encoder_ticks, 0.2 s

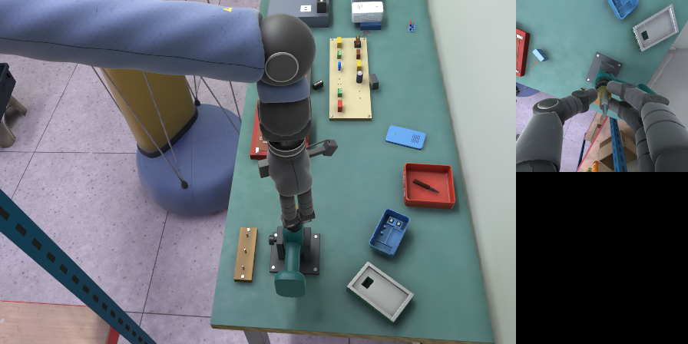R joints 102 47 -110 84 -80 9 166, 849 -435 980, -1 0 -100, 76 -65 -1, 12, tips 0 -18 176, 15 17 178, -15 17 178. Torso joints 735. Base. Camera 1122 -799 1712, -41 43 -80, 81 57 -10
3208,2585,796,3001,1135,2154,3940,12,0,-18,176,15,17,178,-15,17,178,735,0,0,2048

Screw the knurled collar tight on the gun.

3220,2585,776,3009,1151,2159,3928,0,0,-18,176,15,17,178,-15,17,178,735,0,0,2048
